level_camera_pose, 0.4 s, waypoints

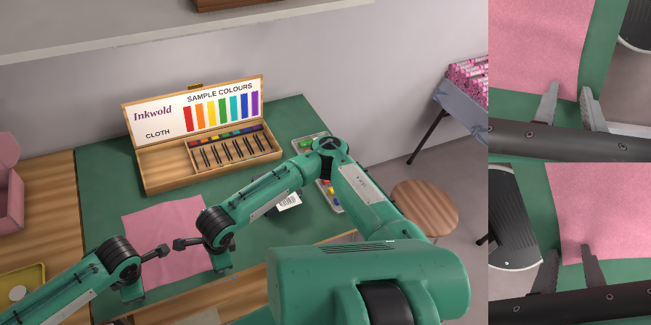R -35 898 363, 0 100 -1, -35 1 94, 28. L -237 897 287, 0 100 0, 35 0 -94, 28. Camera 913, 3 78 62, 100 -4 0
R491724341500600499465501594028 L441724322500600500535500406028

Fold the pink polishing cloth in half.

R491725341 L441725322500600500535500406028
